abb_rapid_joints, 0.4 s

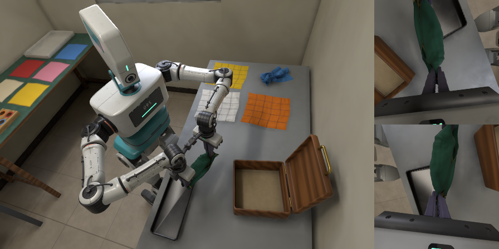R joints 97 38 -93 108 96 -89 -19, 429 -140 108, 1 0 -100, 100 -2 1, 6. L joints 88 22 -82 99 89 -97 -15, 434 53 108, 0 0 -100, -100 3 0, 7. Torso joints 311. Base. Camera 798 -385 1052, -47 43 -77, 79 60 -15
T_ROB_R: MoveAbsJ [97.4,37.8,-93.3,107.9,95.8,-89.1,-18.9], vmax, fine, tool0;
T_ROB_R: g_MoveTo 5.7;
T_ROB_L: MoveAbsJ [88.3,21.9,-82.3,98.6,89.4,-97.1,-14.9], vmax, fine, tool0;
T_ROB_L: g_MoveTo 7.2;
Set_torso [310.8];
Set_base [0.0,0.0,0.0];

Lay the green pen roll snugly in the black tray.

T_ROB_R: MoveAbsJ [97.4,37.8,-93.3,107.9,95.8,-89.1,-18.8], vmax, fine, tool0;
T_ROB_R: g_MoveTo 4.7;
T_ROB_L: MoveAbsJ [88.3,21.9,-82.3,98.6,89.4,-97.1,-15.1], vmax, fine, tool0;
T_ROB_L: g_MoveTo 4.9;
Set_base [0.0,0.0,-1.2];
